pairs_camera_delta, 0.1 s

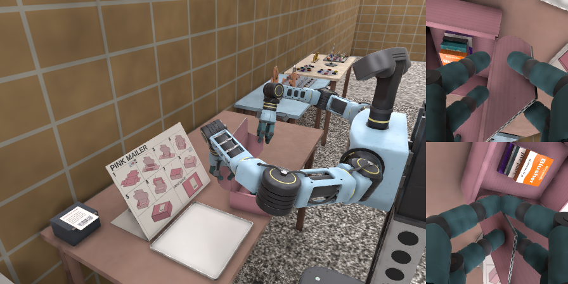R 219 -6 1316, -18 98 10, 5 11 -99, 0, tips 19 -3 127, 19 9 126, -19 15 130, -19 1 128. L 48 114 1100, 21 65 73, -96 1 26, 14, tips 19 16 131, 19 -14 131, -19 -16 131, -19 18 131. Base. Camera 789, -2 -89 -46

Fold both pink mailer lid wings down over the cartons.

R: position x=+2 y=-2 z=+5 rotation rx=+0.0 ry=-0.1 rz=+0.0 grip=+9 thumb thumb_x=+0 thumb_y=-7 thumb_z=+3 index index_x=+0 index_y=+9 index_z=+3 middle middle_x=+0 middle_y=+1 middle_z=+0 ring ring_x=+0 ring_y=-2 ring_z=+1 | L: position x=-2 y=+8 z=-14 rotation rx=+0.8 ry=-1.0 rz=+1.4 grip=+11 thumb thumb_x=+0 thumb_y=+5 thumb_z=+1 index index_x=+0 index_y=-8 index_z=+1 middle middle_x=+0 middle_y=-6 middle_z=+1 ring ring_x=+0 ring_y=+4 ring_z=+0 | base forward=+0 left=+0 turn_left=+0.0
